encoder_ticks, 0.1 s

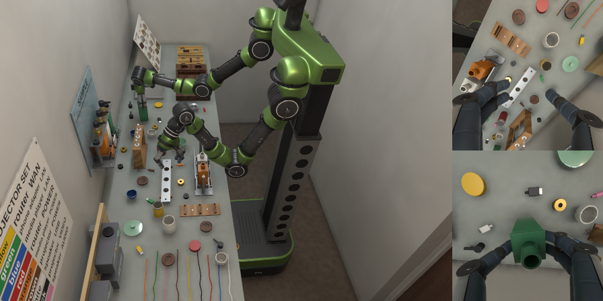R joints 14 39 60 -32 -81 -118, 690 -426 120, -1 5 -100, -24 97 6, 41, tips 0 -28 144, 12 30 146, -12 30 146. L joints -5 18 128 -23 -110 -160, 518 219 289, 0 0 -100, 87 49 0, 57, tips 0 38 146, 12 -37 146, -12 -37 146. Torso joints 705. Base. Camera 465 1187 1288, -13 -71 -69, -99 12 7
2208,2494,2734,1681,1122,702,41,0,-28,144,12,30,146,-12,30,146,1986,2251,3506,1786,798,230,57,0,38,146,12,-37,146,-12,-37,146,705,0,0,2048

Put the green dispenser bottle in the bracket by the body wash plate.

2202,2485,2819,1693,1069,643,27,0,3,131,12,2,137,-12,2,137,1986,2250,3507,1786,798,230,57,0,38,146,12,-36,146,-12,-36,146,705,0,0,2048
